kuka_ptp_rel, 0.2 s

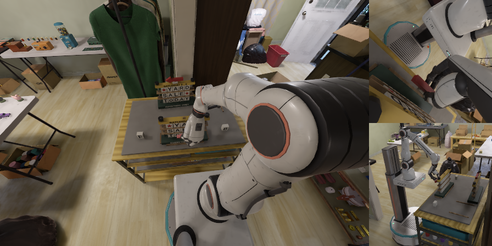R joints -2 -3 133 -3 77 141, 396 83 161, 38 34 -86, -92 1 -40, 15, tips 21 49 177, 34 85 178, 9 84 177, -14 60 84, -31 58 76. Torso joints 540. Base. Head -6 53. Camera 14 149 798, 60 -6 -80, -11 -99 0

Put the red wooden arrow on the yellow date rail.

PTP_REL {A1 -0.09, A2 -3.05, A3 -4.28, A4 -4.49, A5 9.67, A6 -1.28}
GRIP(0.3)
SET_thumb({thumb_x -0.1, thumb_y 0.9, thumb_z -0.5})
SET_index({index_x -0.2, index_y -1.4, index_z -0.2})
SET_middle({middle_x 0.1, middle_y -1.3, middle_z -0.1})
SET_ring({ring_x 0.0, ring_y 0.2, ring_z -1.0})
SET_little({little_x -0.3, little_y 0.5, little_z -1.0})
